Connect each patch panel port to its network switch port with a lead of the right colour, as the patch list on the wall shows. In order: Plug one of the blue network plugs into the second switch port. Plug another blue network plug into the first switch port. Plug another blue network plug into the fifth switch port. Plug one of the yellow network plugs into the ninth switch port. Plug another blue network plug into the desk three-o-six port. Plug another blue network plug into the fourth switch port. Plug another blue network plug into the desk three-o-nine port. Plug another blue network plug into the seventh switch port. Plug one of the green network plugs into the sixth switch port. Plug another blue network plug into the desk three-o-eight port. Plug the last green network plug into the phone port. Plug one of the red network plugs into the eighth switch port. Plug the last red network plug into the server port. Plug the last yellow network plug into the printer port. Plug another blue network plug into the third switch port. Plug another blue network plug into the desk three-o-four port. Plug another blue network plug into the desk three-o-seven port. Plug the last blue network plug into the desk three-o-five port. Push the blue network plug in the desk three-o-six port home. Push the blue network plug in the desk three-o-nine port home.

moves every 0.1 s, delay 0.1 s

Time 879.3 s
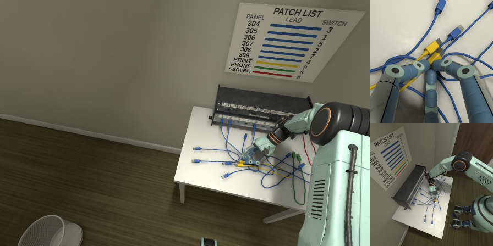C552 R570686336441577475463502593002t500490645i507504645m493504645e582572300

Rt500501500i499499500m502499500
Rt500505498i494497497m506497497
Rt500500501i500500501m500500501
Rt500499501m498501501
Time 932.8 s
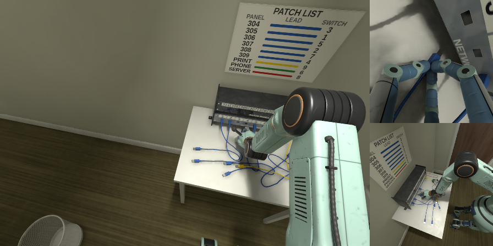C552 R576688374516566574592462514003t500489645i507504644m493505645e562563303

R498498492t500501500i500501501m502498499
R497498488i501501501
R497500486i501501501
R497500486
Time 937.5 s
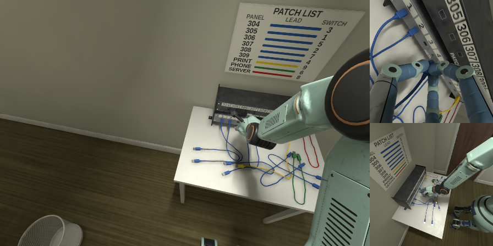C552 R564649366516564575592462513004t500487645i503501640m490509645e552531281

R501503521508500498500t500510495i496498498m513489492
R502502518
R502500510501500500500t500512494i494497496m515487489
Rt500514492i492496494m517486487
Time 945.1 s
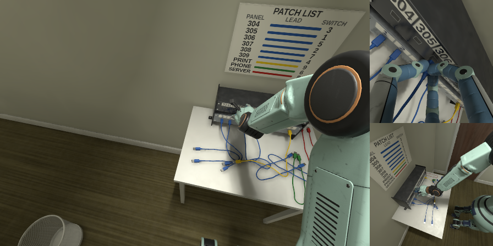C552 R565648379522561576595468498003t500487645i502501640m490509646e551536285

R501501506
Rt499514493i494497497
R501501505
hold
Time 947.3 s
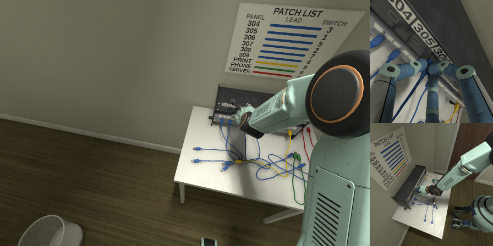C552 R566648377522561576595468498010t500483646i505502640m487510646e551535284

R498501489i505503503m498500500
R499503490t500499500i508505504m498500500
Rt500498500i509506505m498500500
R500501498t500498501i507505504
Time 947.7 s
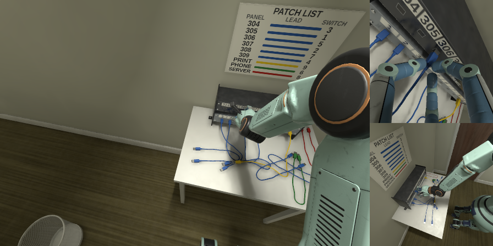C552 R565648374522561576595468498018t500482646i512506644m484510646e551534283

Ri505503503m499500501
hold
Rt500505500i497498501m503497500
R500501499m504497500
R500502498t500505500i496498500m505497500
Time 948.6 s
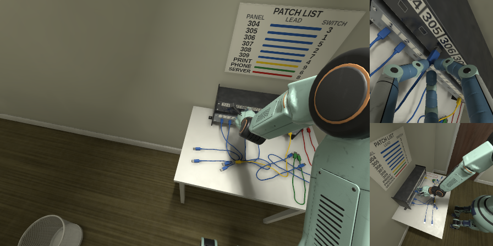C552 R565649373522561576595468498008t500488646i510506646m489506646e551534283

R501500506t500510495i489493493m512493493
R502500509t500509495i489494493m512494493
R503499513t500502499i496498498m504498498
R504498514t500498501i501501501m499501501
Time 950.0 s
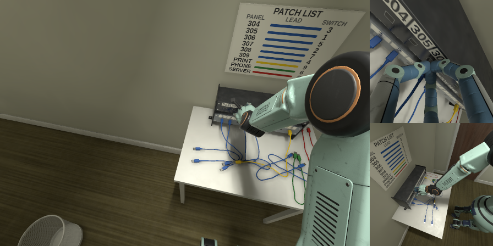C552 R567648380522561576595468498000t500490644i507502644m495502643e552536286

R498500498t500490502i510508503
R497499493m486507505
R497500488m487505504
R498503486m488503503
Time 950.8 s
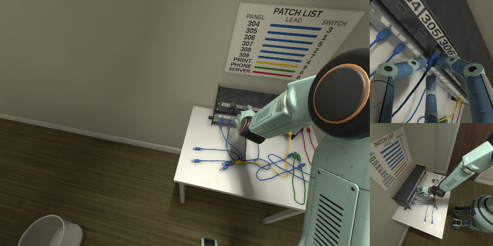C552 R565649374522561576595468498026t500480646i517510647m480511647e551534284

hold
R500500499
hold
Rt500505500i496497500m504498500
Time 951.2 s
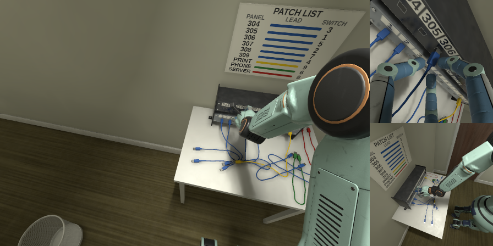C552 R565649374522561576595468498024t500480646i517510647m482510647e551534284

R500501499
R500502498t500505500i496497500m504498500
Rt500505500i495497500m505498500
Rm504498500
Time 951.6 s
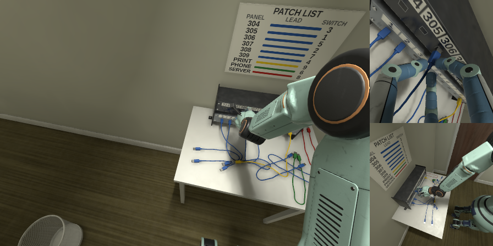C552 R565649373522561576595468498014t500486647i513507647m486508647e551534284

R500500502t500501499i498499499m502499499
R501500504t500508496i489494494m510494494
R502500507t500502499i497498498m503498498
R503499511t500507497i491495495m509495495
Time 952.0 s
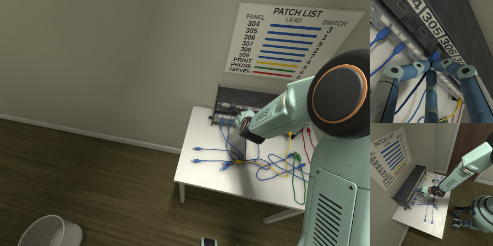C552 R566649375522561576595468498000t500492644i506504644m492504644e551535284

R503498514t500510495i487492492m513492492
R503499514t500512493i484491489m515491490
R503499510t500510495i487493492m512493493
R502499505t500503499i495498498m504498499
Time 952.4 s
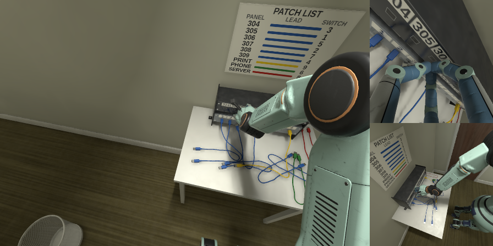C552 R567649380522561576595468498000t500493644i505503644m494503643e552537286

Rt500498501i501501501m498501501
Rt500496502i504503503m496502503
Ri504503502
hold
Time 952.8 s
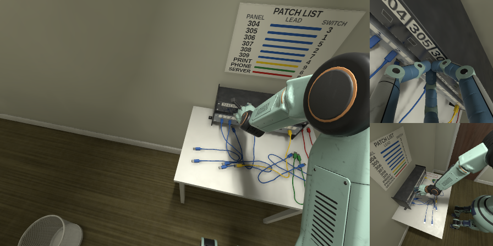C552 R567649380522561576595468498005t500489646i508505646m491505646e552537286

R500500497t500490500i510506500m491506500
R498500489i510505500m492505500
R496503481t500492500i508504500
R494511474i503502500
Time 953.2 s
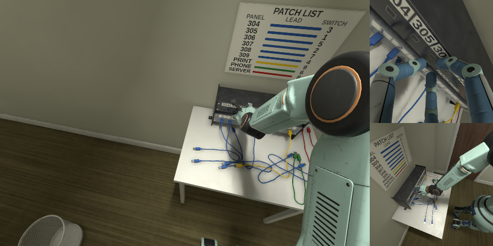C552 R566649376522561576595468498023t500480646i517510646m483509646e551535285

R495518475500497499500
R499524484499491498500
R503526493499486498500
R505525498499484498500
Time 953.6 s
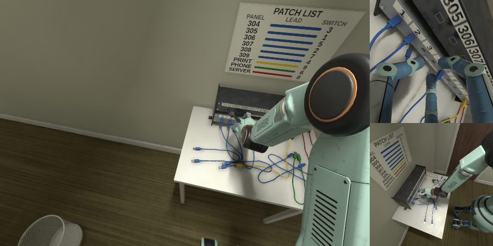C552 R565658369515561578594466509025t500479647i518511646m482510647e554539288

R505523500500483498500
R505523500500483498500
R506526500500483498500
R505529500500484497500
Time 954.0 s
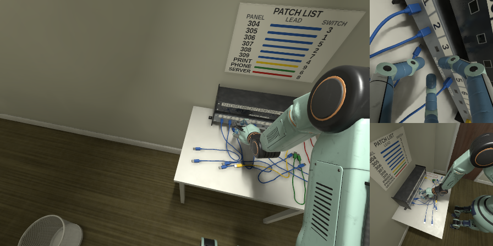C552 R567669369497561579587463532025t500479647i518511646m482510647e563547293

R505529500500486498500
R503524500500489499500
R502516500500493499500
R501507500500496499500
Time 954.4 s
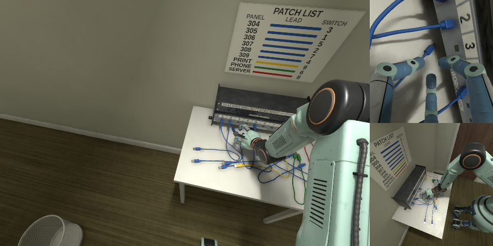C552 R568679369486562577580461546025t500479647i518511646m482510647e569557297

hold
hold
hold
R498505507
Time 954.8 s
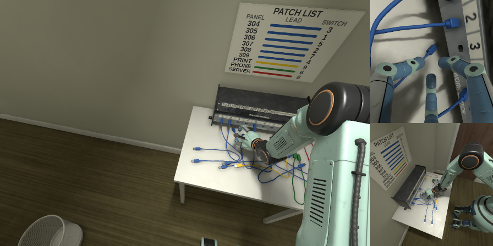C552 R568679369485562577579460547025t500479647i518511646m482510647e570557298

R496511514500501500500
R495514515
R496513513
R497512509
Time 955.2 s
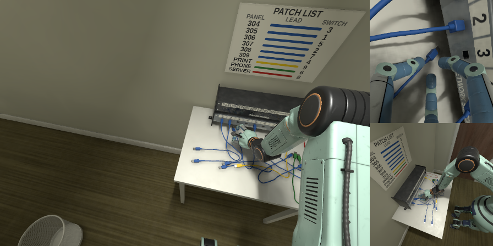C552 R567685374486562577579460546025t500479647i518511646m482510647e568563301

R499511505
R500506502
R500502501
hold
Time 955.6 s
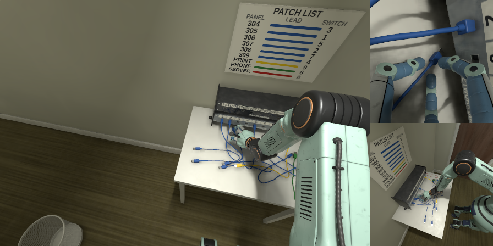C552 R566687376486562577579460546024t500480646i518511646m482510647e568565302

hold
R500503500t500503501i497498500m504498500
R500504500
Rt500503501i497498500m504497500
R501503501t500503501i496497500m504497500
Rt500503501m504497500
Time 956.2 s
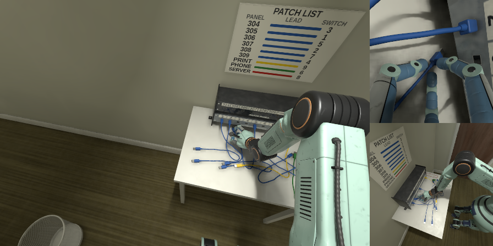C552 R566688376486561578579460546016t500486646i515509646m487508647e568566303

Rt500503501i496498500m504497500
Rt500503501i496498500m504497500
Rt500504500i496498500m504497500
R500501500t500504500i496497500m504497500
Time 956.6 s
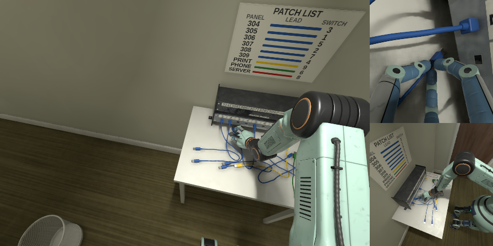C552 R566688376486562577579460546005t500491646i511506647m491506647e568566303

Rt500505500i496497500m505497500
Rt500505500i496497500m505496499
Rt500506500i495497500m506495499
Rt500503499i494497499m503497498
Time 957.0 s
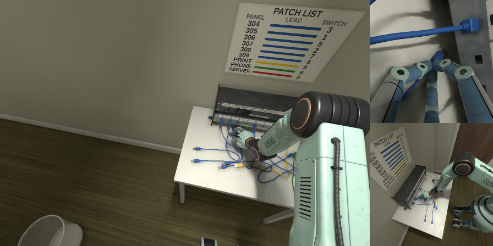C552 R566688376486562578579460546000t500494648i508505648m493506649e568566303

Rt500502499i493496499
Rt500505497i495497497m506495496
R501502499t500510495i490494493m512491493
R501502496t500514493i486491490m517488490
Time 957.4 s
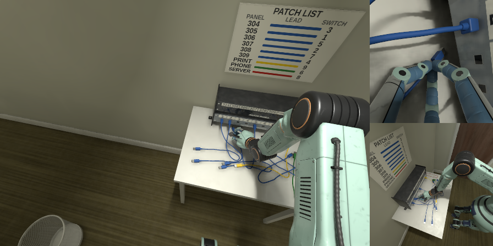C552 R566688376486561578579460546000t500494648i506504649m493506649e568566303

R502502492t500515492i484490488m519488488
R503502489i484490489
R504502488
R504502487m517488488
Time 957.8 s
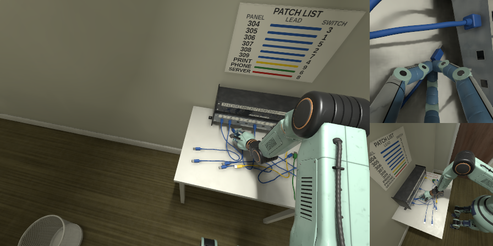C552 R567689373486561578579460546000t500495647i506504648m495505648e570566302

R504502487
R504502487
R504502489
R502502492
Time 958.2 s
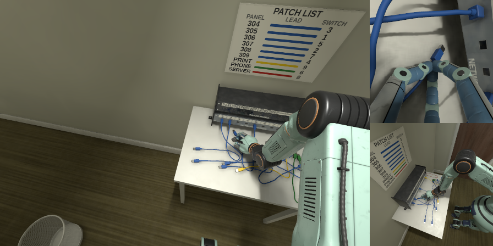C552 R569689368486561578579460546000t500495647i506504648m495505648e572565301

hold
hold
hold
R500499501497497500500t500511494i486491491m515489490
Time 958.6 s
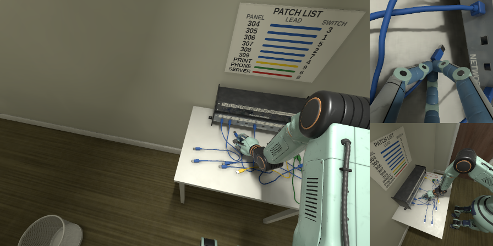C552 R569689366486561578579460546000t500495647i506504648m495505648e572565301

R500497502495495499500t500500497i496497495m504495494
R500495502495495499500t500488499i508503498m492502497
R500495502495495499500t500485500i511506499m488505499
R501496502496496499500t500485500m487506500
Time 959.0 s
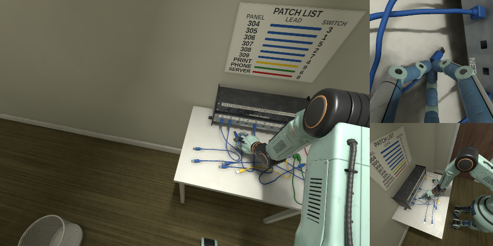C552 R569687367481567572575463554009t500486646i511506646m490506645e572562299

R501496502497497499500t500492500m491505501
R501497501498498499500t500498499m497502500
R500498501498498500500t500501500
R499500505499499500500
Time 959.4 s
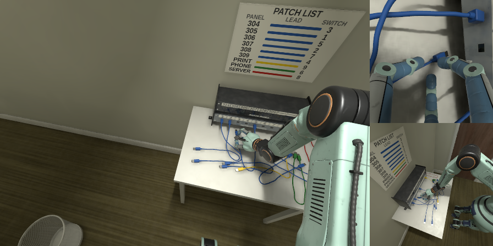C552 R569686368479569569573464558025t500479646i517510647m482510646e572560298

R497501509
R496502511
R496503511
R497503509
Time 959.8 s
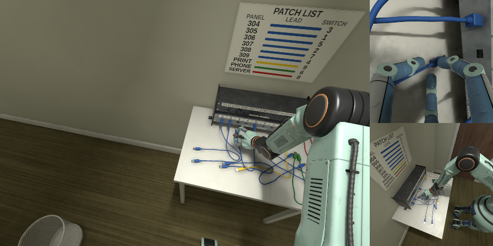C552 R568687372479569569573464558025t500480647i517510647m482510646e571562300

R498503507
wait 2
Rt500498501
hold
R500501500500501500500
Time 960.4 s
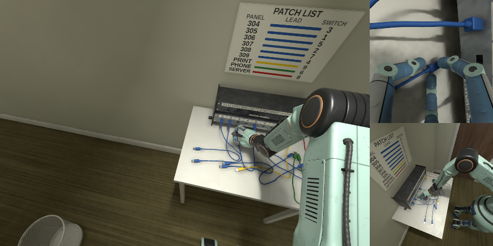C552 R567687374479569569573464558024t500481646i517510647m482510646e570563300

R500501501502507500500t500497501
R500500501504513501500
R500499500505516501500t500497501
R500499499505516500500
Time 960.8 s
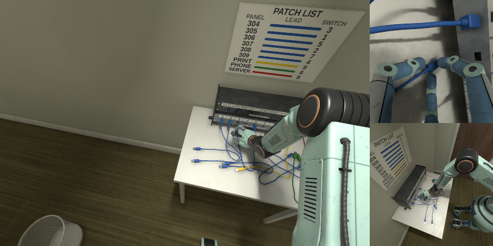C552 R568687374487567573580463548025t500479647i517510647m482510646e567563301

R501499499505517500500t500499500
R501499500505516500500t500501499
R500501503503510500500
R500501507
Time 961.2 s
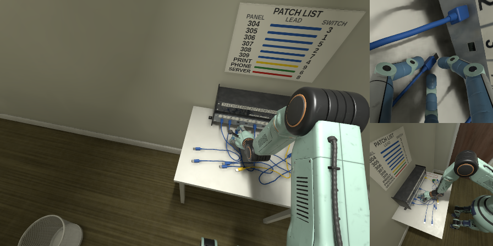C552 R568687374504561579588461526026t500478647i517510647m482510646e562564303

R500502507t500501500
R500503504
R500502502
hold
